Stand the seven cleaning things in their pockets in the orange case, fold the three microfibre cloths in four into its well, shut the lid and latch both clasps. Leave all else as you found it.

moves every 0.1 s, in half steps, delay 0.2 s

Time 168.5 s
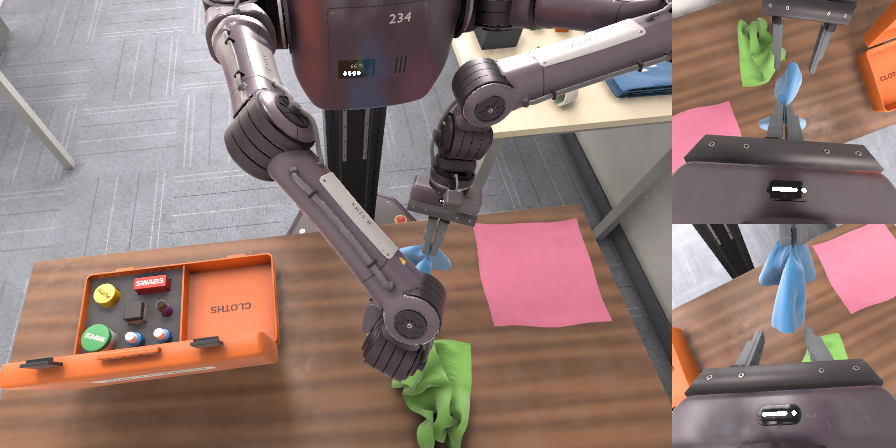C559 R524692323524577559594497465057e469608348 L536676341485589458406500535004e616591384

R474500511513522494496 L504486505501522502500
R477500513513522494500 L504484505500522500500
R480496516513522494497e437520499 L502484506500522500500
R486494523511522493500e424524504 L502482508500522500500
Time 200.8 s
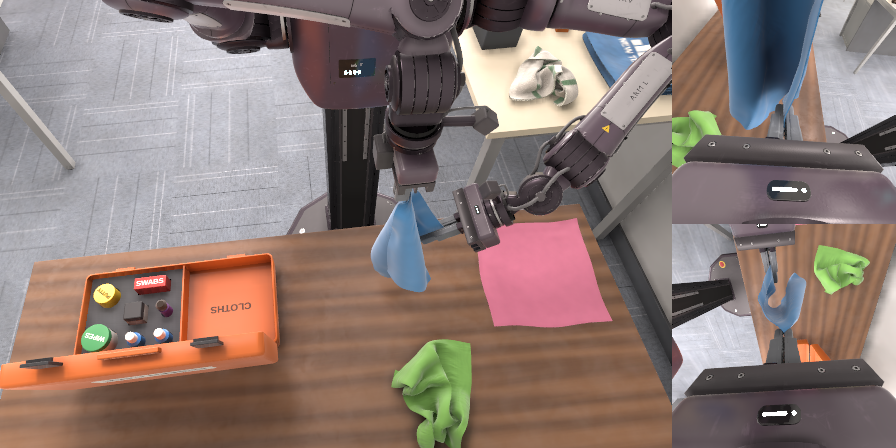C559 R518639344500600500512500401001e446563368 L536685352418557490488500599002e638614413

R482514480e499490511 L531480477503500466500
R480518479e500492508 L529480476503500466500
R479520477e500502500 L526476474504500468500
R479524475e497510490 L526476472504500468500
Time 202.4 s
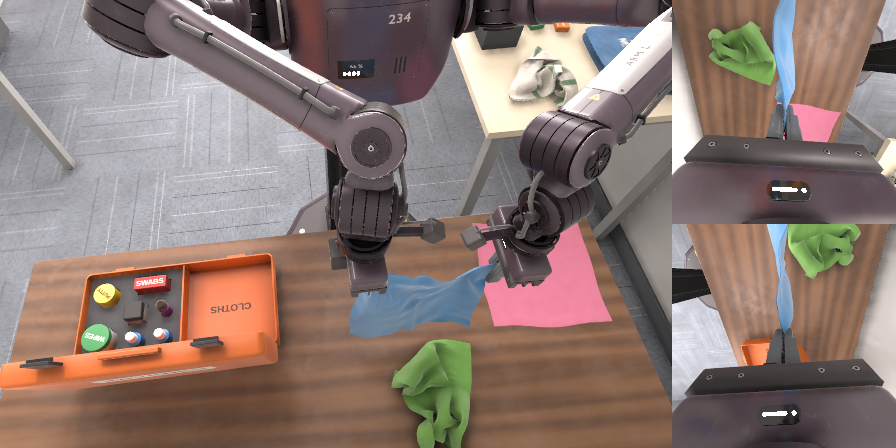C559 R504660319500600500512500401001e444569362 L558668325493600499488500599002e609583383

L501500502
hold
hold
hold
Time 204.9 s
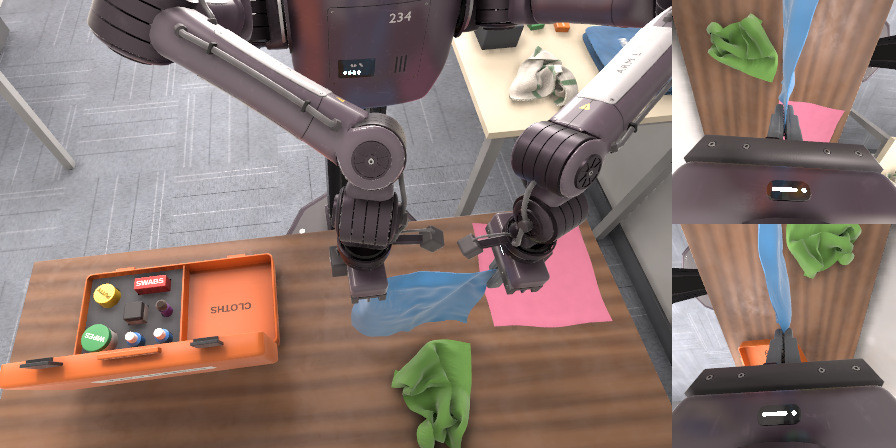C559 R504665317500600500512500401001e445572360 L559674324497600500488500599002e607585380

R496532516 L500532515499500496500
R496524530 L498526530
R495520535 L495522535
R495522535 L495520535
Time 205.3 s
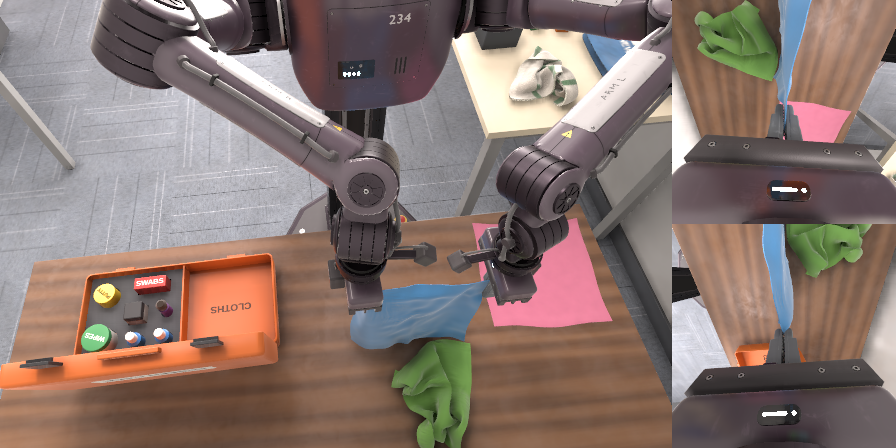C559 R503673319500600500512500401001e443576358 L559683326500600500489500599002e607588378

R494524533 L497522534
R494526533 L497526534
R495528535 L495528535
R497528534 L495528535
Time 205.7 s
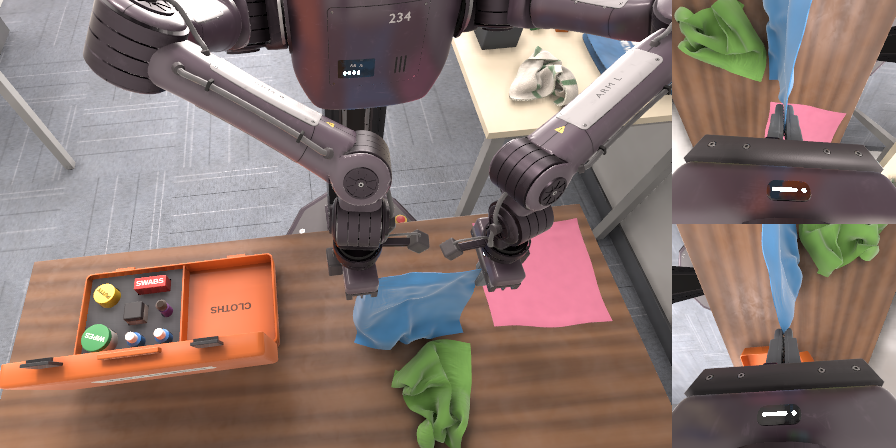C559 R502679327500600500512500401001e440578357 L558688333500600500489500599002e610590379

R495528535 L495530535
R496530536 L495530535
R495530535 L495530535e501510498
R495530535e500512494 L495530535
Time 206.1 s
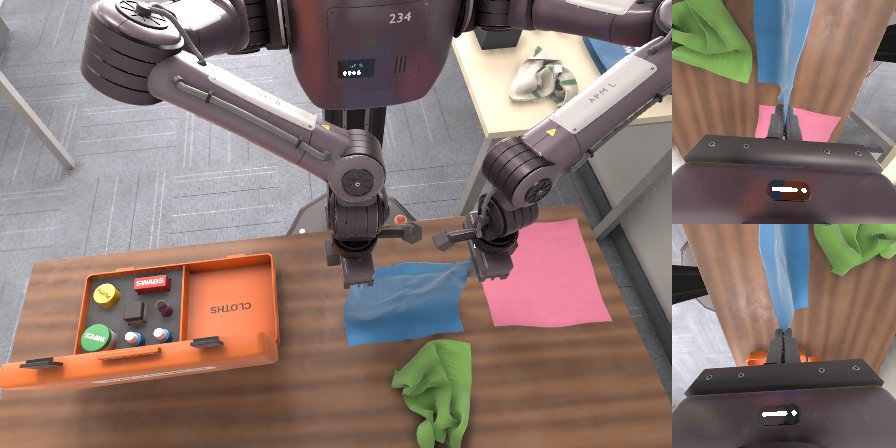C559 R501686334500600500512500401001e439581356 L557695341500600500489500599002e612594380

R495530535e505510495 L497528534
R495530535 L497530534
R495530535 L495530535
R495530535 L496530536
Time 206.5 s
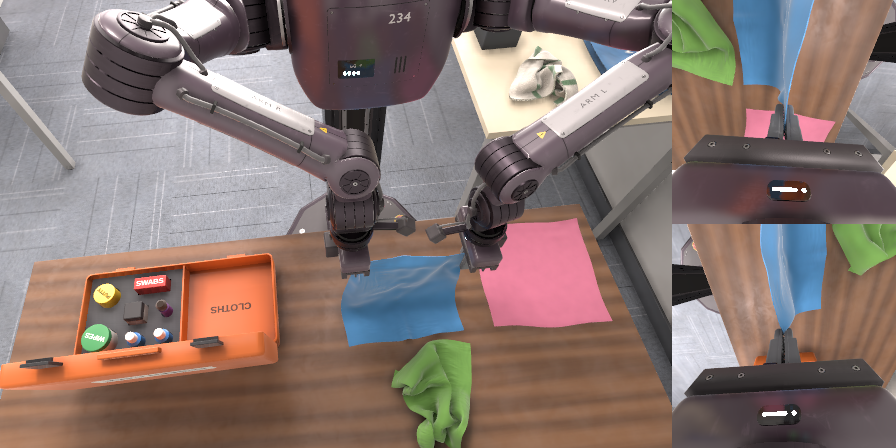C559 R500693341500600500512500401001e439583355 L557702348500600500489500599002e613596380

R495530535 L495530535
R496530536 L495530535
R497528534 L495528535
R496524530 L498524530
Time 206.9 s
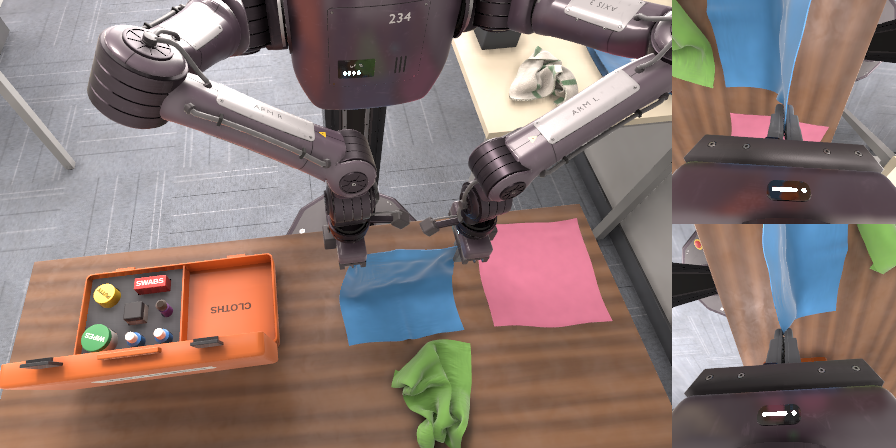C559 R500700349500600500512500401001e439587353 L556709355500600500489500599002e614600379

R496520522 L498518523
R497510513 L497510513e504516499
hold
hold
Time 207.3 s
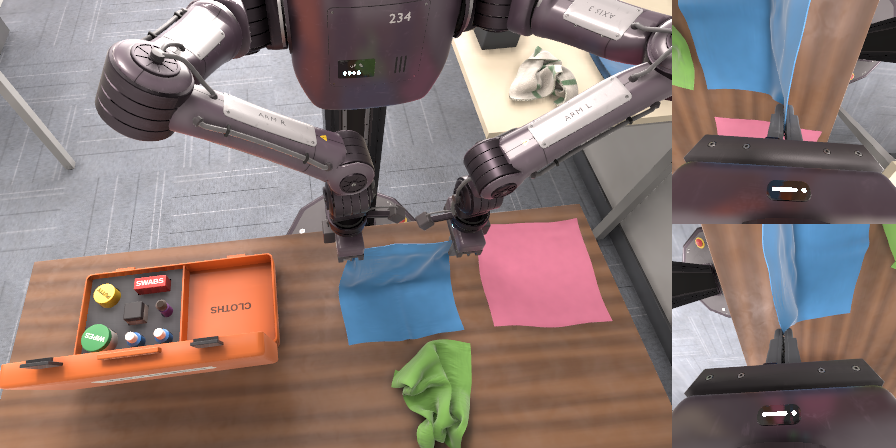C559 R499704353500600500512500401001e440590352 L555713360500600500489500599002e615604379

hold
hold
hold
hold
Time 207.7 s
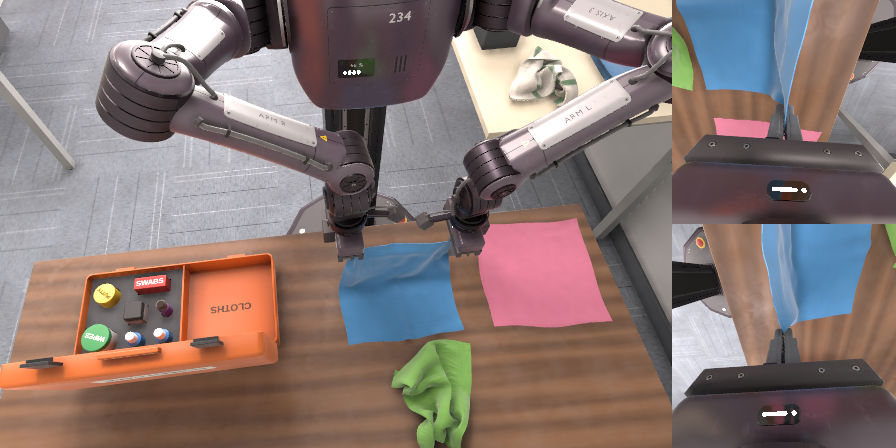C559 R499704353500600500512500401001e440590352 L555713360500600500489500599002e615604379

hold
R500502492504502499500 L500500494504500499500
R500504479506502500500 L502500483510500499500
R500506469509500502500 L501500473515500502500
R500508463511500501500e513506496 L501502466515498502500
R501510460511500501500e515510494 L504504468517498502500
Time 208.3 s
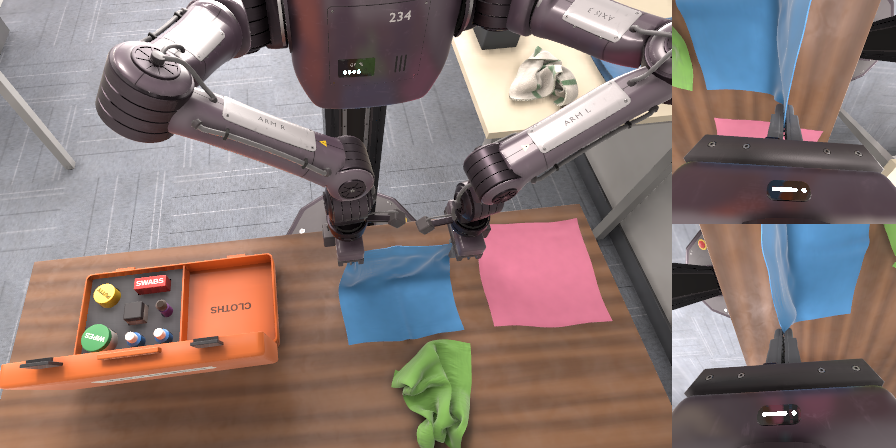C559 R499705350500600503511503401001e440591351 L556714357500600505489495599002e613604377

R502512462511500501500e514526490 L503506472517500502500
R501516465513500501500e509540487 L503510472517500502500
R501520465513500501500 L503514474519500501500
R501522465513500501500 L501514475519500503500
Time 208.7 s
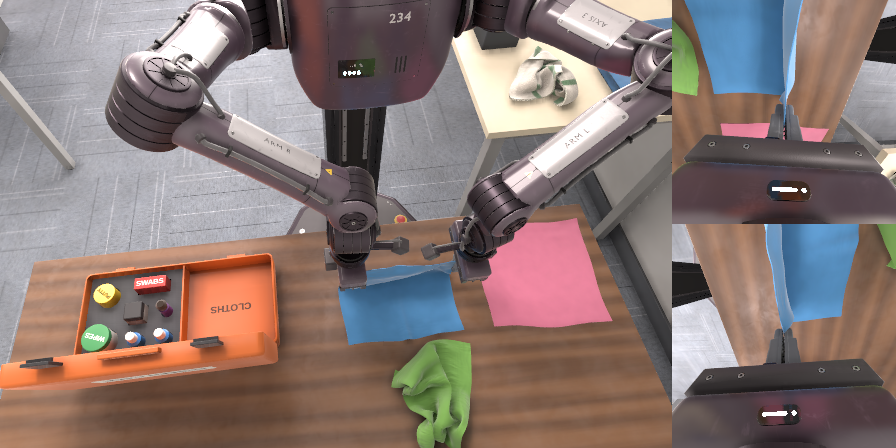C559 R500708341498599512511513401001e442596349 L556715350498598518488482598002e607606373

R503520466513500501500 L502514477519500503500
R504520468511500501500 L504512478517500502500
R502522470511500501500e533540491 L503512481515500500500
R500522477509500502500e529542492 L502514485513500501500
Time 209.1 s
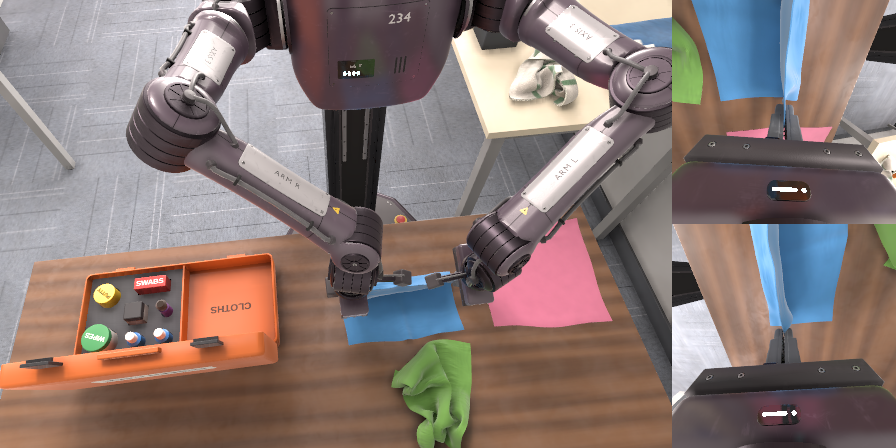C559 R501713333498597523511523403001e448602347 L557718344496594533489467594002e599610367

R500524484507500502500 L499514490511500501500
R500524485504500501500 L500512494509500502500
R500524485504500501500e527540499 L502514493509500502500
R500524485506502500500 L502514491509500502500
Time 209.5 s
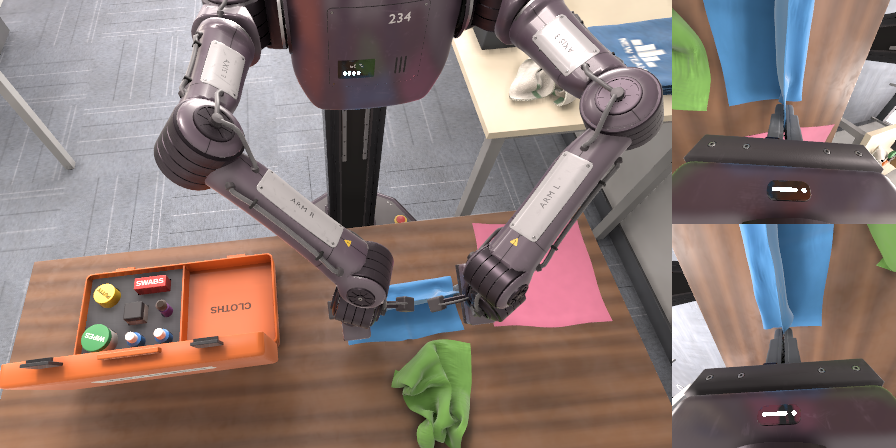C559 R501718327496596529511529405001e454609346 L557722340495591542489458590002e591614364

R500524485506502500500 L500512494510500499500
R500524485506500500500 L500512494510500499500
R501524487507500502500 L500514494508500500500
R499520490504500501500e543540505 L501510496506500500500
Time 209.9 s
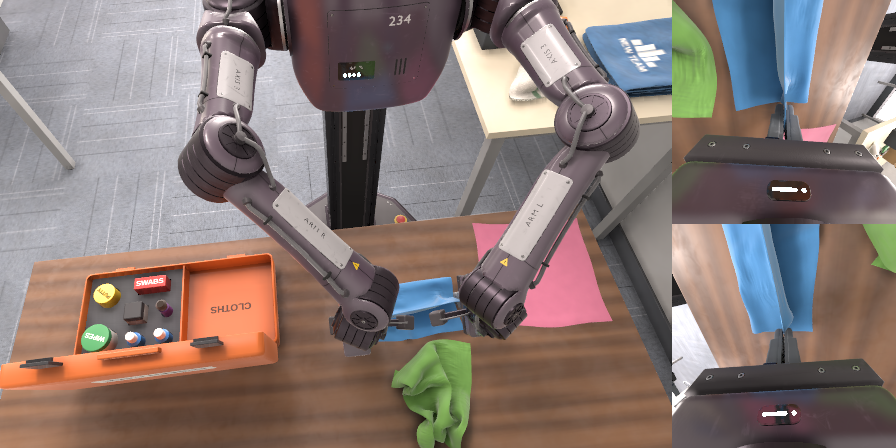C559 R501724323497594534510534407001e460617346 L558725338495587549489451586002e583619361

R500514494502500499500e531538506 L501506496504500501500
R498508499e522522504
R499502502e515510502
R499498502500500500500e511506501
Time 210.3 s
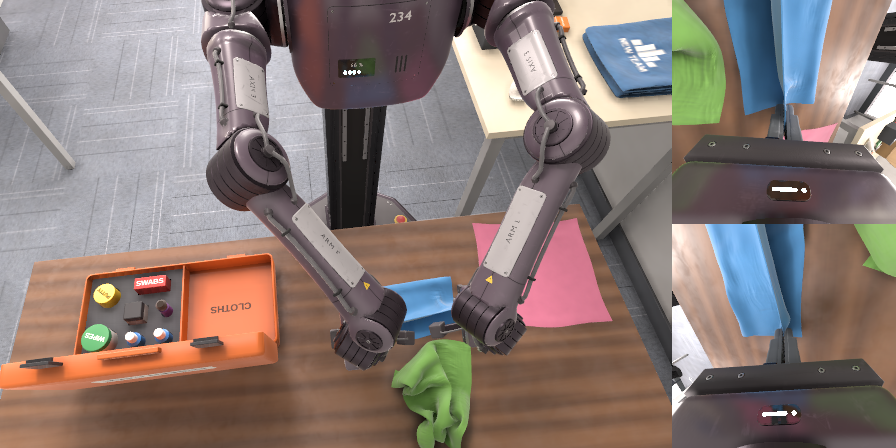C559 R502728321496593537510537408001e466622347 L558727336494585553489447584002e576622361

hold
hold
hold
hold
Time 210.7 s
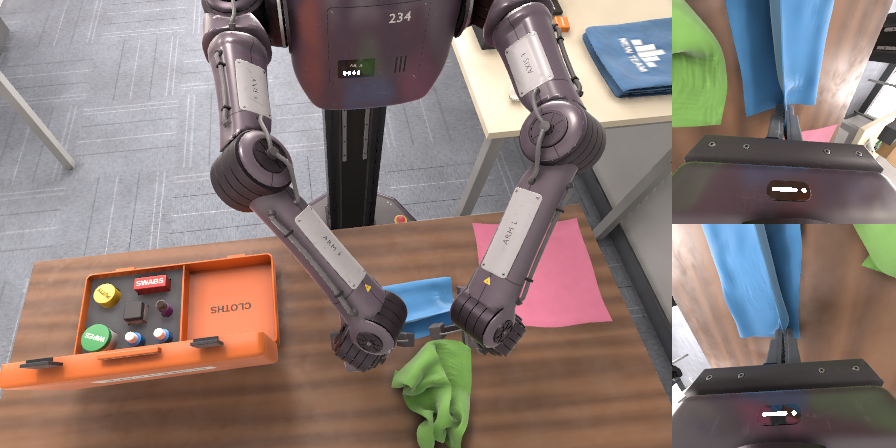C559 R502728320496593537510537408001e466622347 L558727336494585552489447584002e576622361

R498498507 L500498506
L500498508
hold
hold
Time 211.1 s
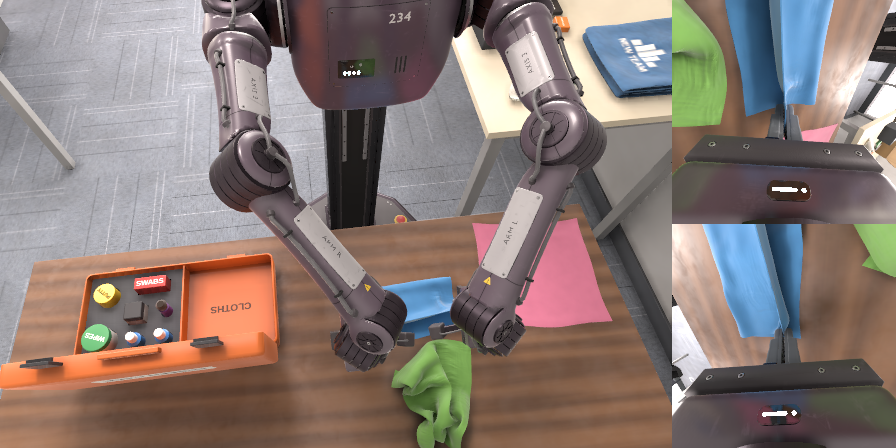C559 R502728321496593537510537408001e465622347 L558727336494585553489447584002e577622361

hold
R498494507 L501496504
R499490511
R497486513501498502500 L501494502501500502500
R497484513 L500494500
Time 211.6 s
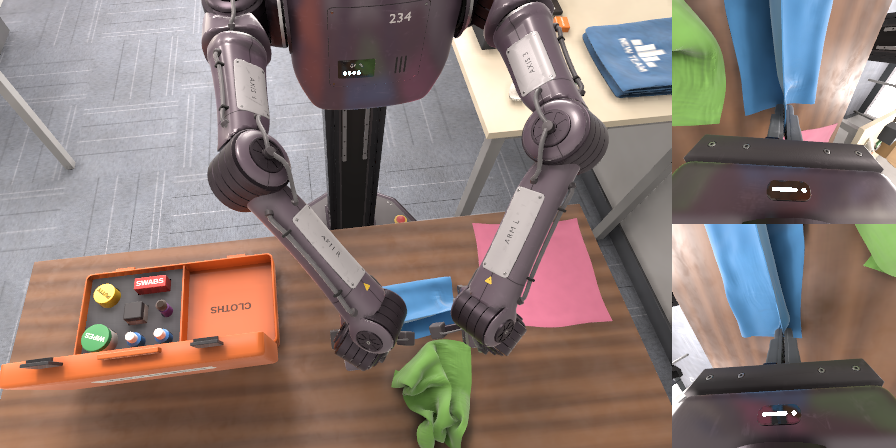C559 R502727321496593537510537408001e464622347 L558727336494585553489447584002e577622361

R497484513 L500494500
R497486513 L500494500
R497492513
R499500511 L499498502
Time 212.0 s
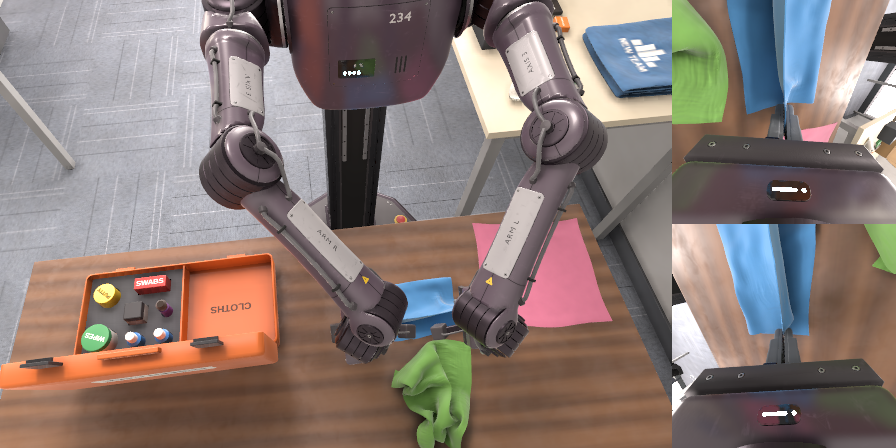C559 R501724323495593537511538408001e462619346 L558726335493585553490447584002e576622361

R498508507 L500500500
R498512507 L500502500
R499512504 L501504502
R499510504 L501502504
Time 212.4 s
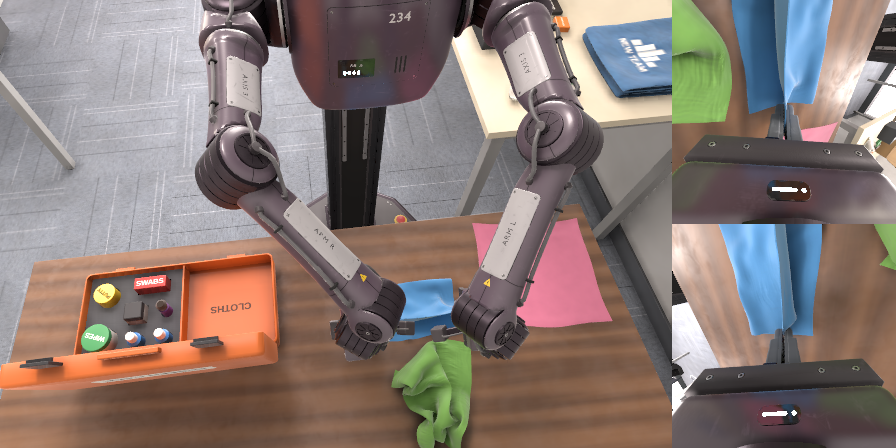C559 R501726325495593537511538408001e461620346 L558727334493585553490447584002e574623360

R499506504 L501500504
hold
hold
hold
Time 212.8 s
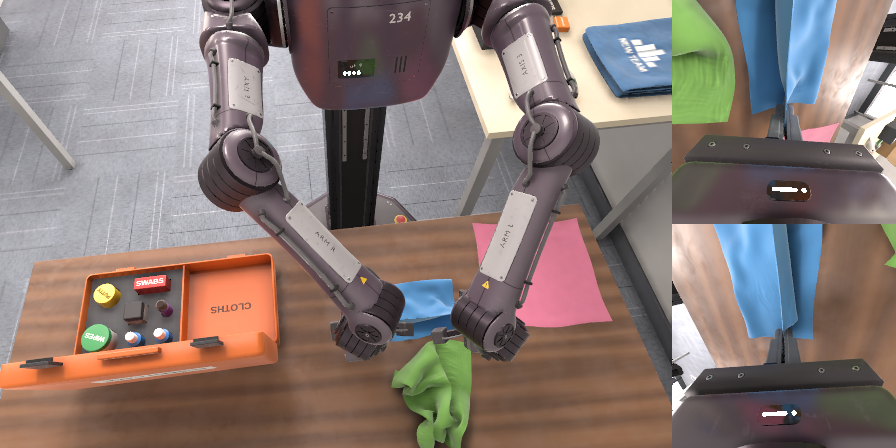C559 R501728325495593537511538408001e462621346 L558727334494585553490447584002e574623360

R499498502500500500513 L500498506500500500513
L500496506
R499496504
hold
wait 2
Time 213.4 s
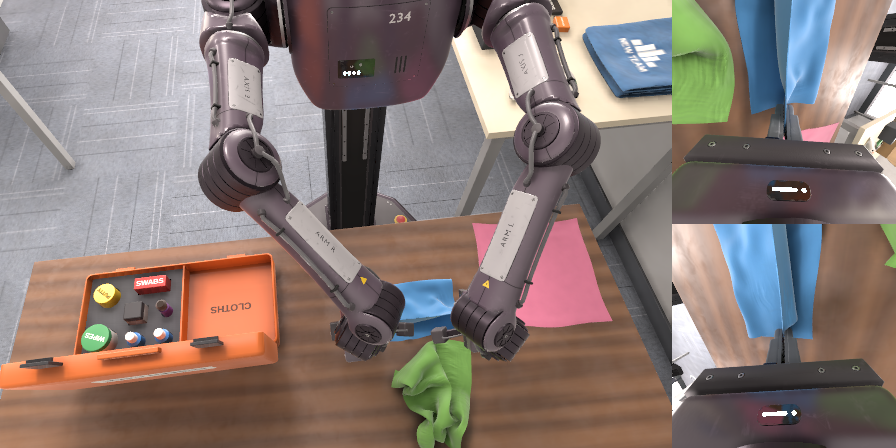C559 R501727325495593537511538408003e462621346 L558727334494585553490447584006e574623360

L499498504
hold
L499496504
hold
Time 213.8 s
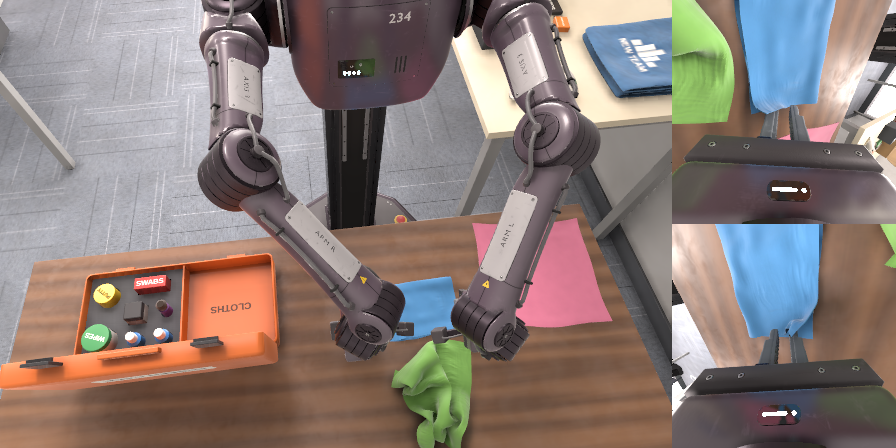C559 R501727325495593538511538408014e462621346 L558727334494585553490447584015e574623360

R498498501 L501496502
R499498496498500499500 L501498498496500499500
R499500490491500498500 L502500491489500499500
R500500484487500497500 L502500485483500498500
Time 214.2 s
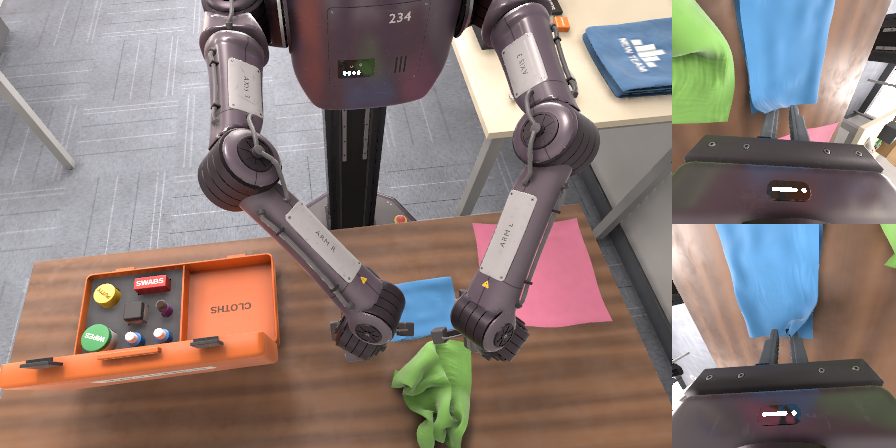C559 R501727324495593537511538408014e462621346 L558727333494585552490447584015e574623360

R500500479485500498500 L502498479479500498500
R500500477485500498500 L504498476476500496500
R500500477485500498500 L504500476476500496500
R500498479485500498500 L501498475477500498500e531502508
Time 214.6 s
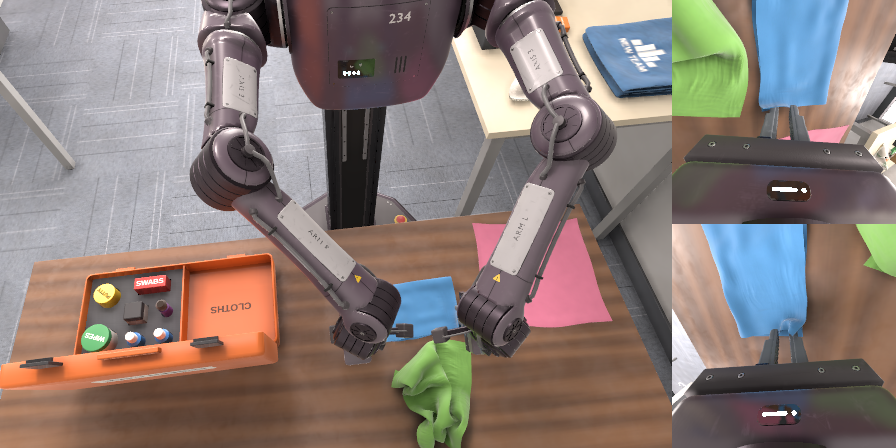C559 R501728320497596528512528405014e458620346 L559727329495591540489459591015e582619361

R500496479485500498500 L502496477477500498500e534504509
R500496479485500498500 L504496478479500498500
R502486485485500498500 L502486483481500497500
R501474496485500498500 L500476492481500497500
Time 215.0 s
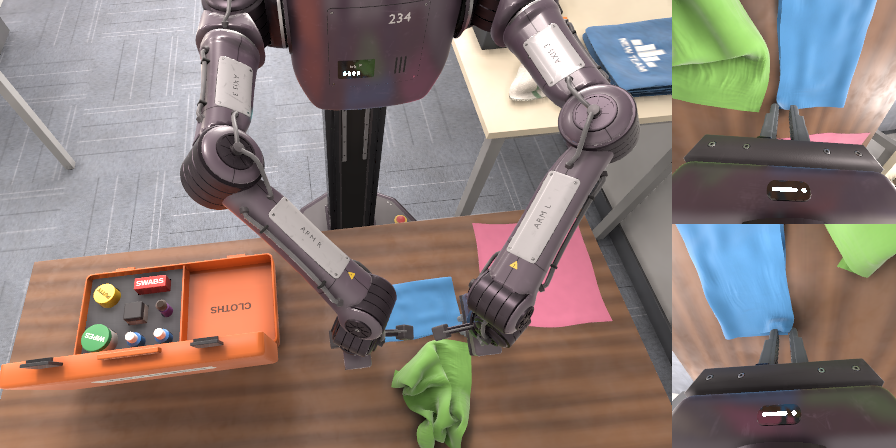C559 R502728314498599517512517402014e455618346 L560727323497597523489477597015e590617364

R502464501487500497500 L499466498481500499500
R505456505487500499500 L499460502481500499500
R504460505489500499500e486472502 L501464502483500498500
R501470504491500498500e492476502 L501472502487500499500
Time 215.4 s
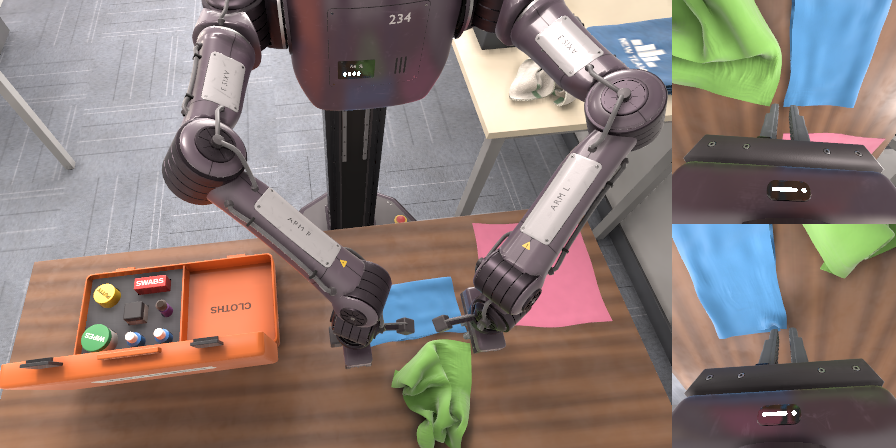C559 R502722313500600506512506401014e449613346 L560721320499600509488491599015e599611367

R501480504494500500500e496488501 L499482502491500498500
hold
L499498502
hold
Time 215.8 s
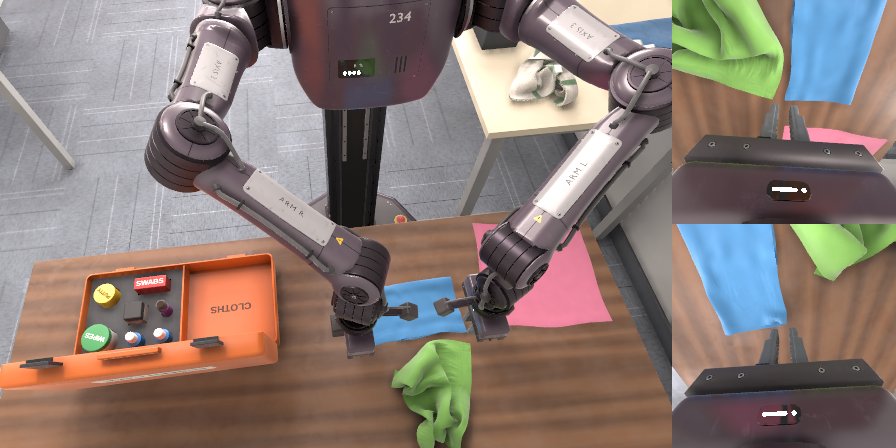C559 R503716313500600500512500401014e447609346 L560716320500600500488500599015e602608369

hold
hold
hold
R501498502 L500498500
R500498500
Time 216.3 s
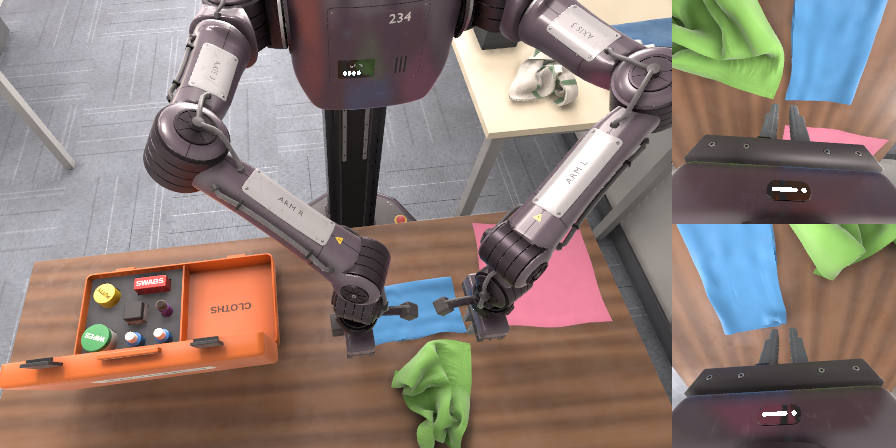C559 R503716313500600500512500401014e447609346 L560716320500600500488500599015e602608369

hold
hold
hold
R501498504500494500503 L494498508499494502500
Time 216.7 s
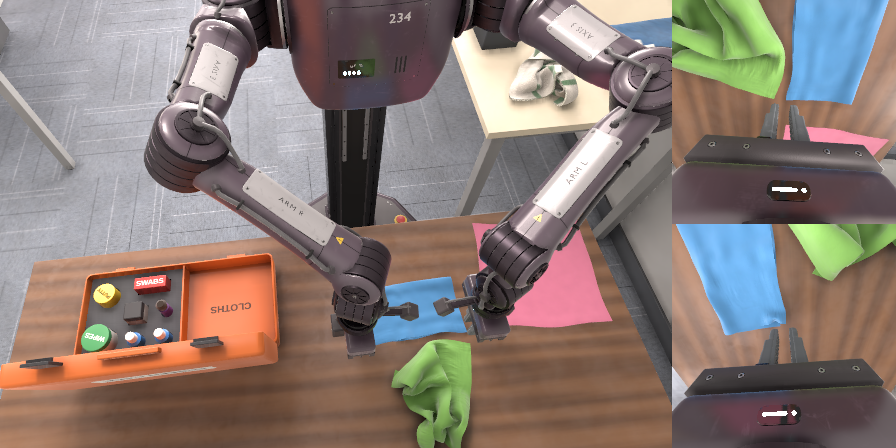C559 R503716313500600500512500401014e447609346 L560716320500600500488500599015e602608369

R505498505500486500506 L490498515497486505505
R510498506500480500500 L484500523494480508500
R514498506500474500509 L479498529492474508509
R514498506500470500500 L478496533492470508500
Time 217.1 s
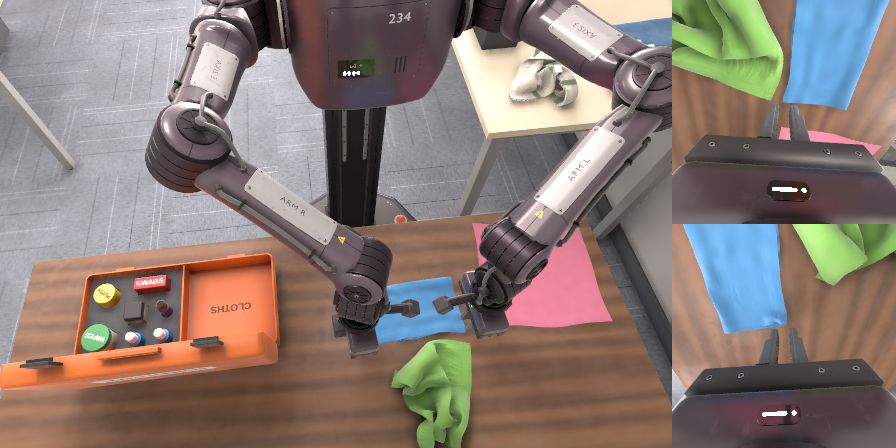C559 R504716313500600500522500402014e449608346 L558716323497600497479502598020e605609371

R514498506501468498504 L476496532491470511504
R514498506501470498500 L476498532491470511500
R514498506500470500504 L476498532492470510503
R512498505500470500500 L476498532492470510500
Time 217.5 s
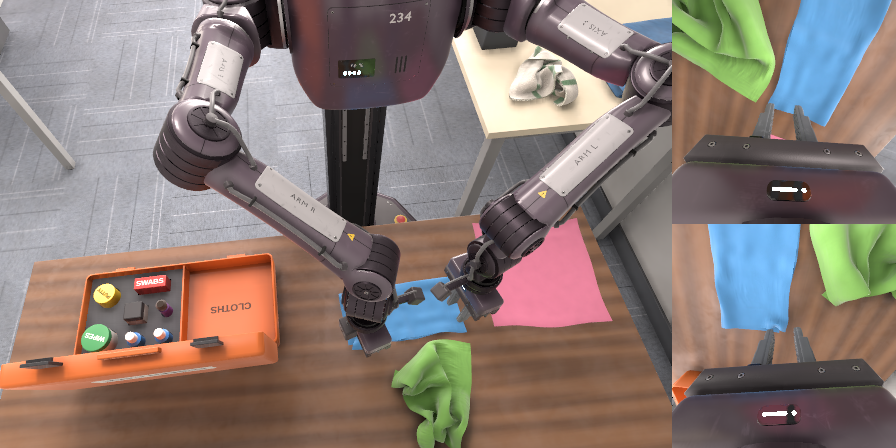C559 R508716315501600501544501410027e452607346 L553716330491599489457506590028e612612376

R512498505499470498503e519492501 L478498533492470510504
R514498506499468498500e523490502 L476498532491470511500
R515498508500468500504 L476496532491470511504
R514498506500470500500 L477498531492470510500
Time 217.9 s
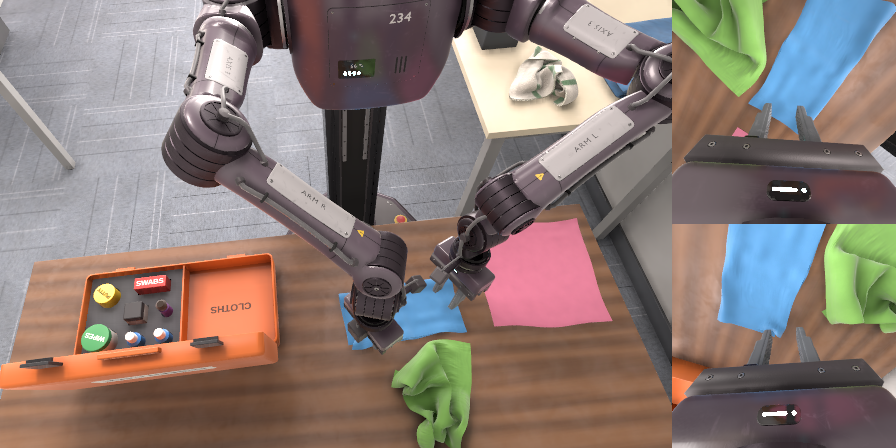C559 R511716315501600501564500423034e456605347 L547715336486597480436507577035e617615380

R512498505499470498504 L477498529492470510503
R512498507501470498500e516508500 L477498531492470510500
R512498507502470499503 L476496532491470511504
R512498507500470500500e515506500 L476496532490470509500
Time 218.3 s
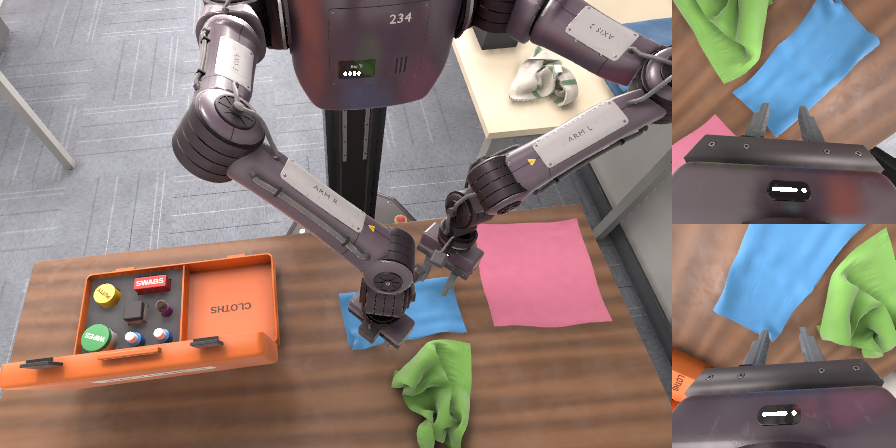C559 R515715316501600502581500441042e459605347 L543715343484594471420505559042e619619382

R514498506500470500504e510512499 L477498531492470508504
R514500506500470500500 L477498529492470510500
R514500506499470498500 L478500525490470509500
R516504506501468498500 L477506515491470505500
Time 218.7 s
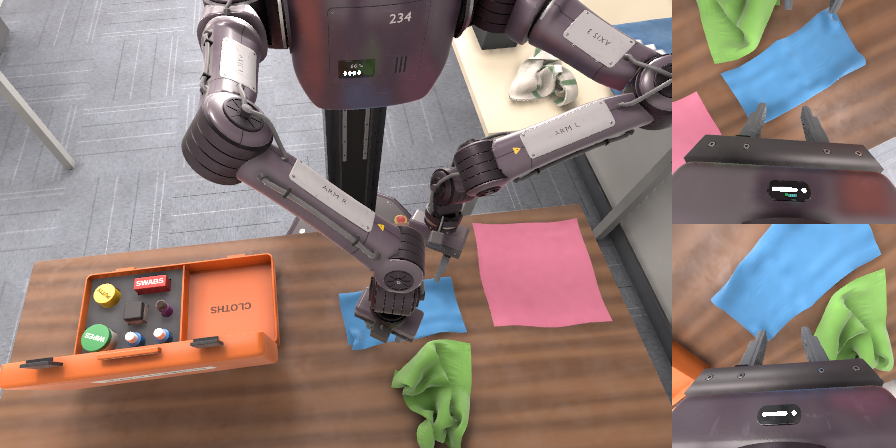C559 R518715318501600503592501462049e462606347 L538715349485591461408502538050e618623381

R521510507502468499500 L473510501490470503500
R521516507500470500500 L473514491490468503500e439530461
R521518507500470500500e525526501 L473516487490468501500
R523516508502468499500e528528503 L472516487490468501500
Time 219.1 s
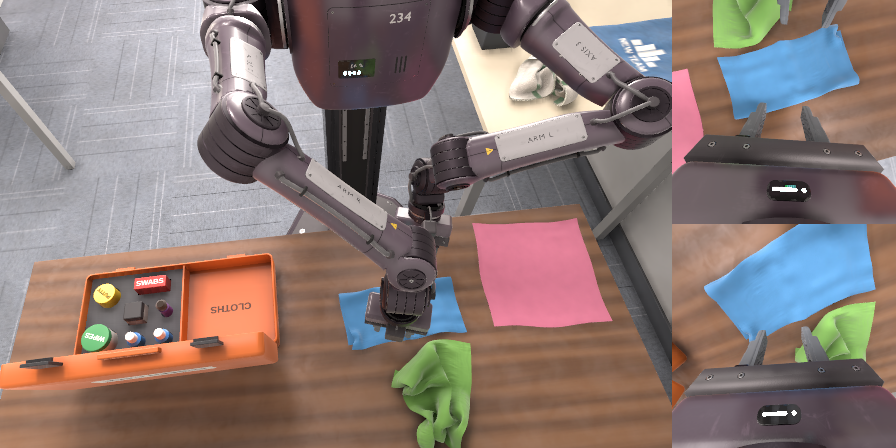C559 R523718319500600504599500485049e467606348 L533717350493587451401500515050e608629374

R521518509502470499500e528526503 L472516487490468501500
R519520507500474500500e526528505 L476518488492472500500e429528476
R514522506500480500500e524528504 L481520491492480500500e438510480
R508526506500488500500e516532504 L490524492494488500500e464506489
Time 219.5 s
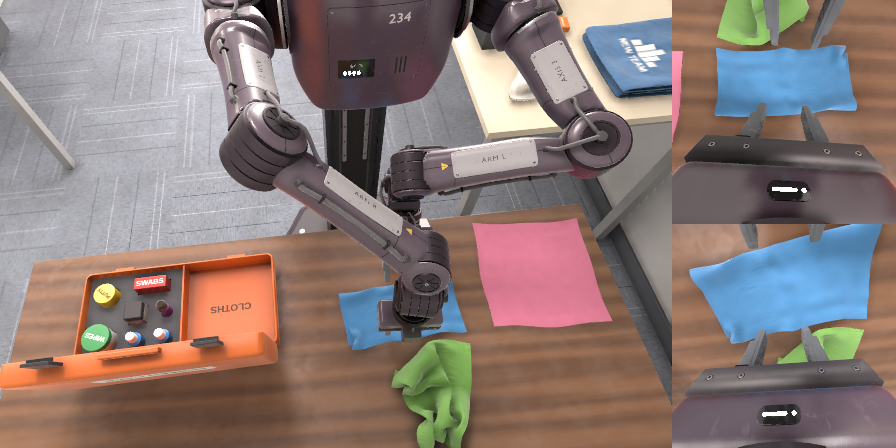C559 R528722320499600505600500508049e473612348 L527721346504583445400500492050e592638368

R502528506e507536502 L496528495
R501524504e507530502 L501524498500498500500
R501516502 L502516499
hold
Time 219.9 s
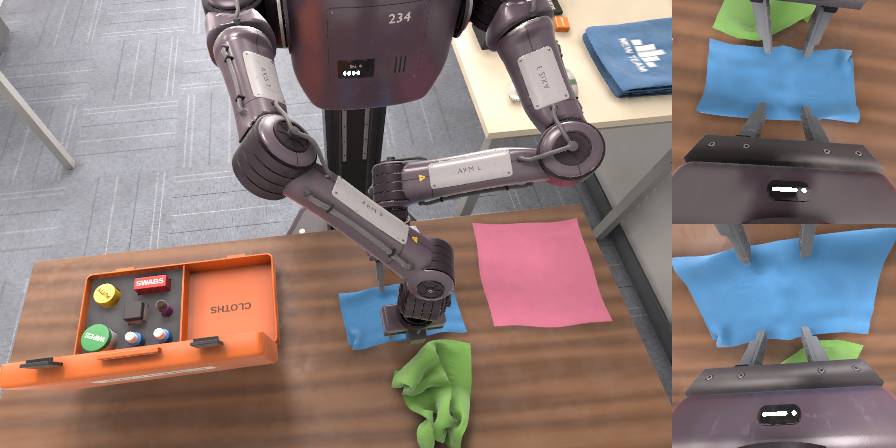C559 R529728320499600505599500513049e474618349 L526727344508582443401500486050e587640367

R497500503 L499500502
hold
hold
hold
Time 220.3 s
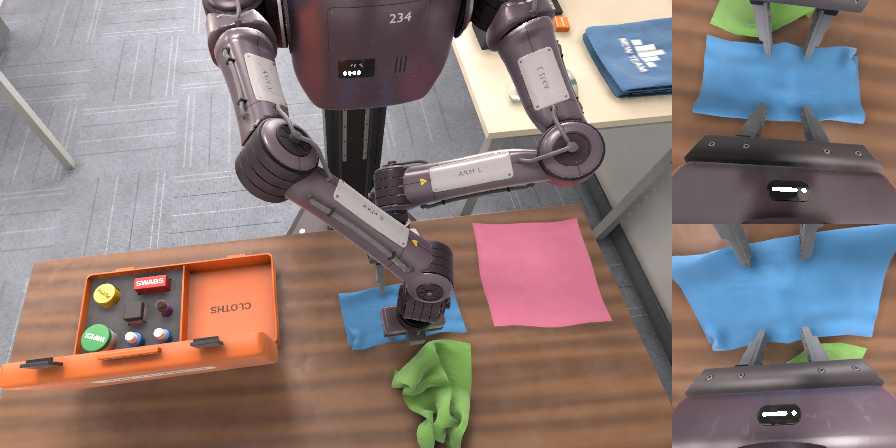C559 R529729321499600505599500513049e475619349 L526728344508582443401500486050e587640367

hold
R501500502 L499500502
R499502502
R499502502 L499500502
R499502502 L500500500
R499504502 L500502500
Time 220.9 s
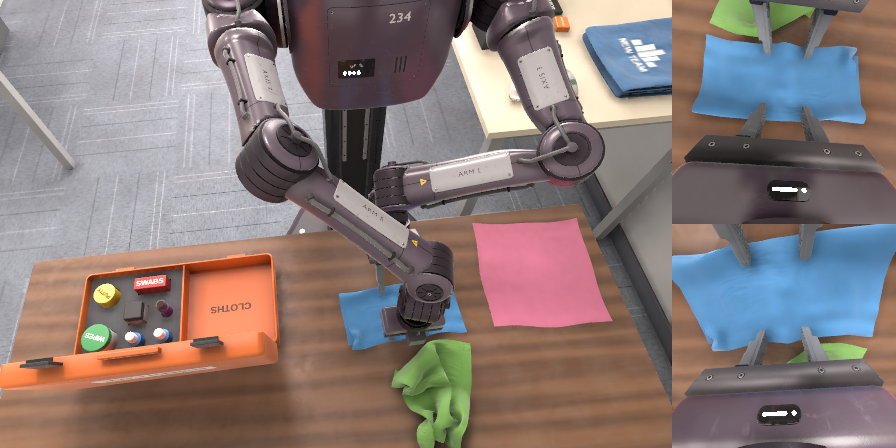C559 R529730321499600505599500513049e475619349 L526728344508582443401500486050e587640367

R499504502
R499504502 L498502501
L499502498
hold
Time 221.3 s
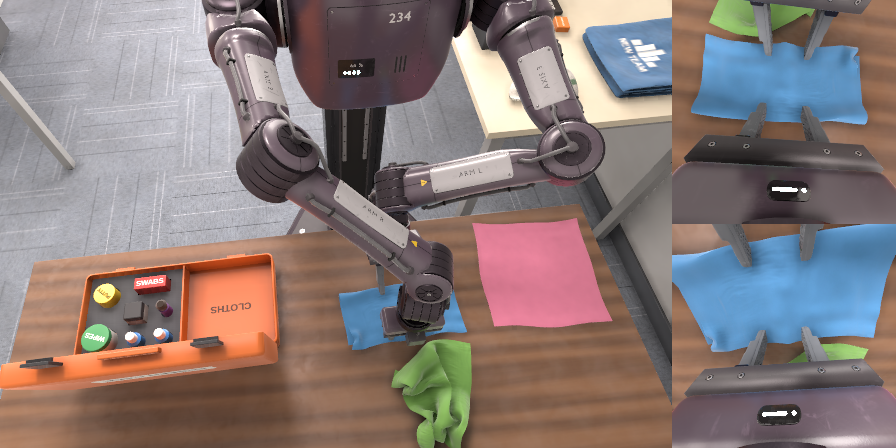C559 R529730321499600505599500513049e475620349 L526729344508582443401500486050e587640367

L500502500
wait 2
R499506502500500500490 L500502500500500500490
R499504502500500500490 L500502500500500500490
R499504502500500500490 L500502500500500500490
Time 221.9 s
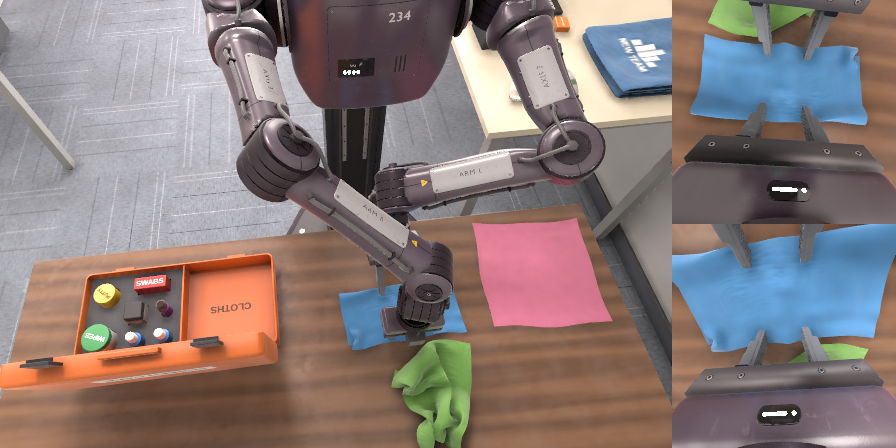C559 R529730321499600505599500513049e475620349 L526729344508582443401500486050e587640367

hold
R497504503502500499497 L500502500502500499490
L499504502502500499496
hold
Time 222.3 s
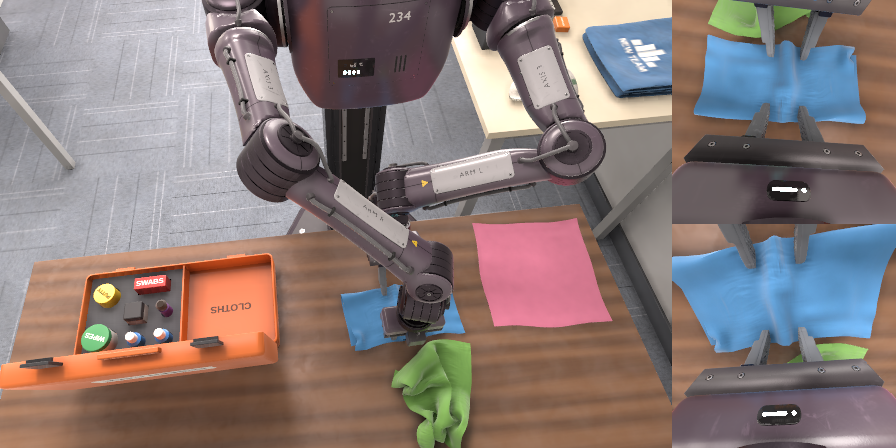C559 R529730320499600505599500513037e475620349 L526729343508582443401500487039e587639367

hold
R497504505500500500490 L499504502500500500490
R497506505500500500490 L499504502500500500490
R499504504500500500496 L501504502502500499497
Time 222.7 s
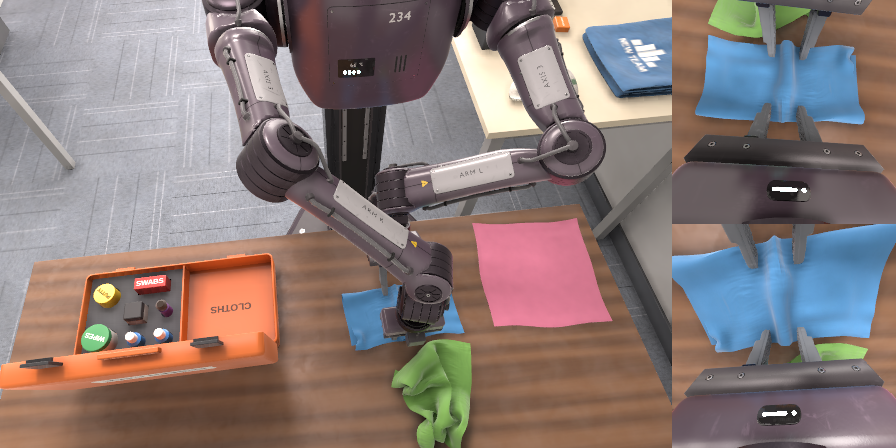C559 R529730320500600505599500513027e475620349 L526729343508582443401500487027e587639367

hold
hold
L501504502500500500500
R497506503
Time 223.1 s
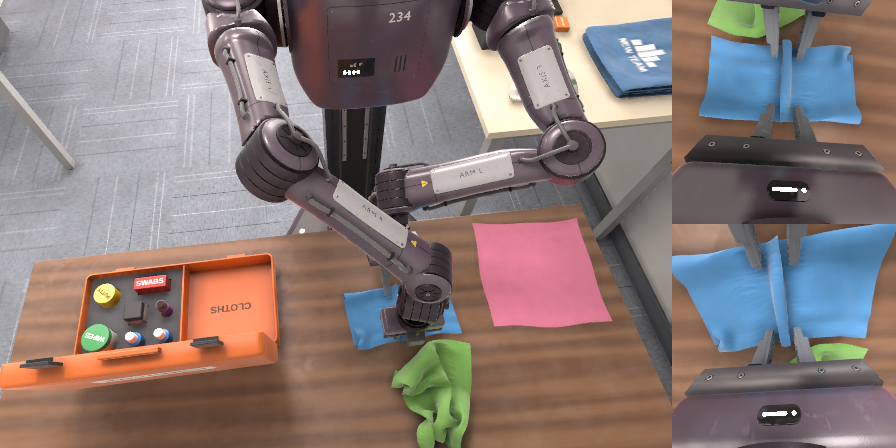C559 R529730320499600505599500513023e475620349 L526729343508582443401500487027e587639367

hold
hold
R499504502
R499504504500500500490 L499504502502500499490
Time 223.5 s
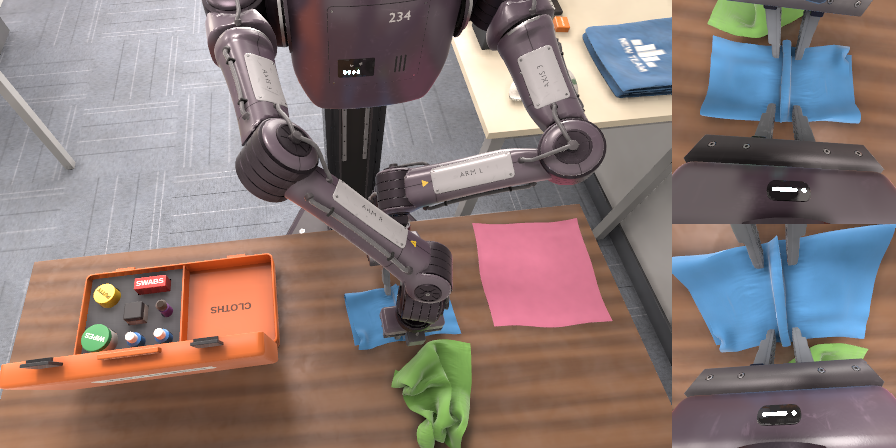C559 R529730320500600505599500513023e475620349 L526729343507582443401500487024e587639367

R497506505500500500490 L499504502502500499490
R497506503502500499490 L501504504500500500496
hold
R499504504
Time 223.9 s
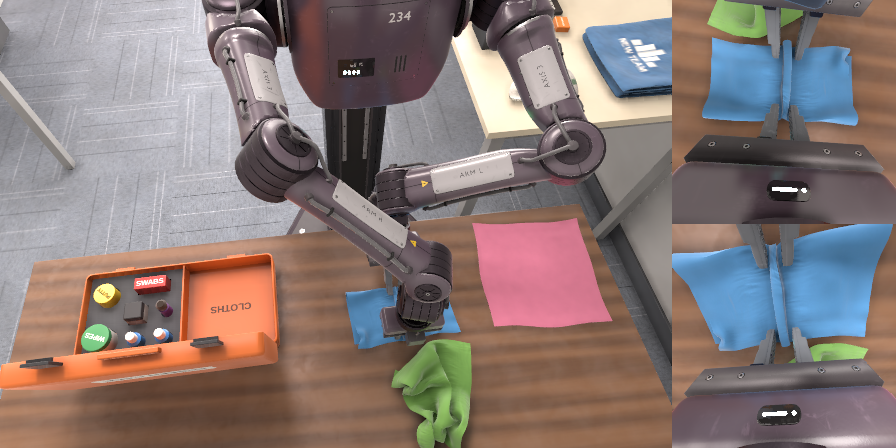C559 R529730320500600505599500513023e475620349 L526729343507582443401500487015e587639367

R499504504501498502493
L499504502
R499504504500500500500
hold
